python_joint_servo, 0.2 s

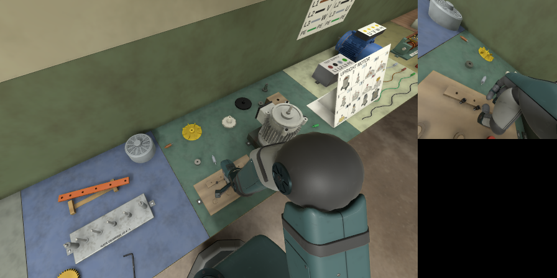R joints -71 41 129 -27 0, 194 444 834, 0 0 -100, 32 95 0, 5, tips 17 33 106, 18 62 108, 7 43 74. Torso joints 671. Base. Head 58 58. Camera -24 232 1609, 28 45 -85, 85 -53 0
arm.servo_j([-1.244, 0.722, 2.246, -0.470, -0.003])
arm.gripper.move(0.005)
arm.move_thumb(0.017, 0.033, 0.106)
arm.move_index(0.018, 0.062, 0.108)
arm.move_middle(0.007, 0.043, 0.074)
torso.move(0.671)
base.move(0.000, 0.000, 0.000)
head.move(1.014, 1.012)

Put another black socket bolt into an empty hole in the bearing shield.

arm.servo_j([-1.242, 0.731, 2.243, -0.476, -0.005])
arm.gripper.move(0.004)
arm.move_index(0.017, 0.062, 0.108)
head.move(1.012, 1.011)
